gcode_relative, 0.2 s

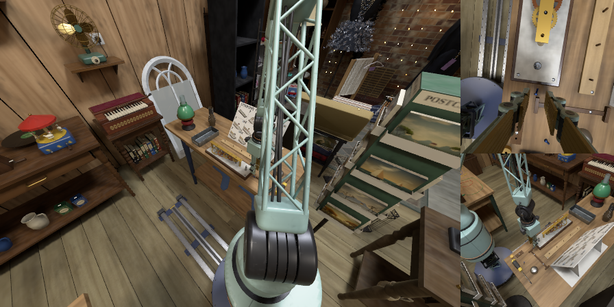R 331 -408 861, 1 -1 -100, 0 -100 1, 31. Base. Camera 35 149 1598, 48 -53 -70, -74 -67 0

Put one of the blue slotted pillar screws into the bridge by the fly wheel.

G91 G1 X-1.3 Y-0.3 Z-18.4
